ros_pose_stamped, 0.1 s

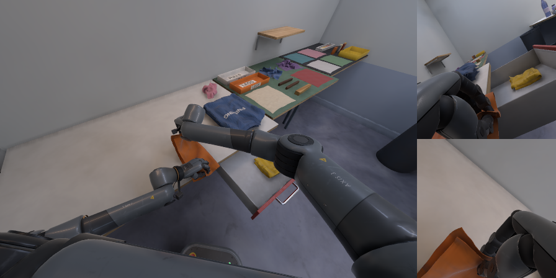R 605 217 904, 3 3 -100, 73 68 4, 0, tips 14 37 124, 24 49 124, 6 50 125, -13 47 121. L 452 81 809, 24 -40 -88, -71 55 -44, 0, tips 19 -47 117, 25 -61 122, 6 -64 122, -14 -67 121. Base. Head 9 49. Camera 127 12 1438, 65 10 -75, 15 -99 0
right_pose: {position: {x: 0.6054, y: 0.2173, z: 0.9045}, orientation: {x: 0.397, y: 0.918, z: 0.019, w: 0.007}}
right_gripper: {position: 0.0000}
right_thumb: {thumb_x: 0.0144, thumb_y: 0.0375, thumb_z: 0.1237}
right_index: {index_x: 0.0236, index_y: 0.0486, index_z: 0.1243}
right_middle: {middle_x: 0.0056, middle_y: 0.0502, middle_z: 0.1254}
right_ring: {ring_x: -0.0126, ring_y: 0.0473, ring_z: 0.1213}
left_pose: {position: {x: 0.4518, y: 0.0813, z: 0.8089}, orientation: {x: -0.411, y: 0.879, z: -0.240, w: 0.025}}
left_gripper: {position: 0.0000}
left_thumb: {thumb_x: 0.0187, thumb_y: -0.0471, thumb_z: 0.1165}
left_index: {index_x: 0.0249, index_y: -0.0613, index_z: 0.1220}
left_middle: {middle_x: 0.0056, middle_y: -0.0640, middle_z: 0.1220}
left_ring: {ring_x: -0.0144, ring_y: -0.0673, ring_z: 0.1212}
base: {forward: 0.0000, left: 0.0000, turn_left: 0.000}
head: {pan: 0.150, tilt: 0.849}

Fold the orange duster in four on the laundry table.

right_pose: {position: {x: 0.6054, y: 0.2171, z: 0.9046}, orientation: {x: 0.397, y: 0.918, z: 0.019, w: 0.007}}
right_gripper: {position: 0.0001}
right_thumb: {thumb_x: 0.0223, thumb_y: 0.0758, thumb_z: 0.1034}
right_index: {index_x: 0.0217, index_y: 0.0260, index_z: 0.1118}
right_middle: {middle_x: 0.0056, middle_y: 0.0360, middle_z: 0.1175}
right_ring: {ring_x: -0.0121, ring_y: 0.0473, ring_z: 0.1213}
left_pose: {position: {x: 0.4500, y: 0.0828, z: 0.8090}, orientation: {x: -0.407, y: 0.876, z: -0.255, w: 0.033}}
left_gripper: {position: 0.0030}
left_thumb: {thumb_x: 0.0177, thumb_y: -0.0411, thumb_z: 0.1195}
left_index: {index_x: 0.0249, index_y: -0.0603, index_z: 0.1220}
left_middle: {middle_x: 0.0056, middle_y: -0.0640, middle_z: 0.1230}
left_ring: {ring_x: -0.0138, ring_y: -0.0638, ring_z: 0.1211}
base: {forward: -0.0001, left: 0.0000, turn_left: 0.000}
